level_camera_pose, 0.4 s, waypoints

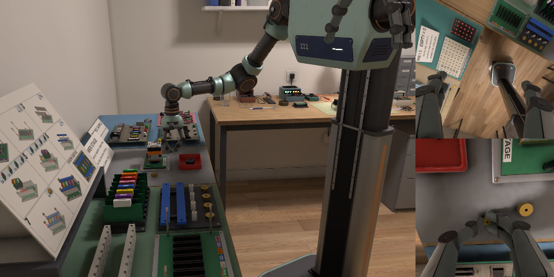R -146 509 1340, 0 100 0, -100 0 -10, 2, tips 0 -9 146, 12 9 147, -12 11 147. L 271 31 625, 0 100 0, -48 0 88, 126, tips 0 75 145, 12 -74 147, -12 -74 147. Base. Camera 526, 0 33 94, 100 0 0
R464627585500600500400500490002t500500500i500500500m500500500 L568508406500600500452500588126t500500500i500500500m500500500 B500500500

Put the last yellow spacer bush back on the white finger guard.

R462601582500600500400500490000t500504499i500499500m500496498
